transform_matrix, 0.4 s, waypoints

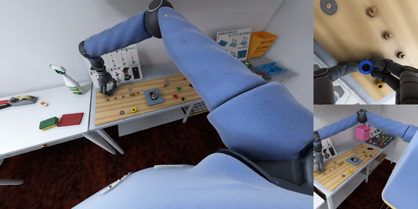R 814 224 11, -1 1 -100, -81 59 1, 30, tips 0 -29 158, 15 24 160, -15 24 160. Base. Camera 131 -17 638, 59 -13 -79, -21 -98 0
matrix: -0.591 -0.806 -0.006 0.814 -0.806 0.591 0.010 0.224 -0.004 0.011 -1.000 0.011; gripper: 0.030; thumb: 0.000 -0.029 0.158; index: 0.015 0.024 0.160; middle: -0.015 0.024 0.160
base: 0.000 0.000 0.000

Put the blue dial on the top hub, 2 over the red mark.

matrix: -0.481 -0.877 -0.009 0.806 -0.877 0.481 0.009 0.207 -0.004 0.012 -1.000 0.040; gripper: 0.014; thumb: 0.000 -0.025 0.158; index: 0.015 0.022 0.160; middle: -0.015 0.021 0.159
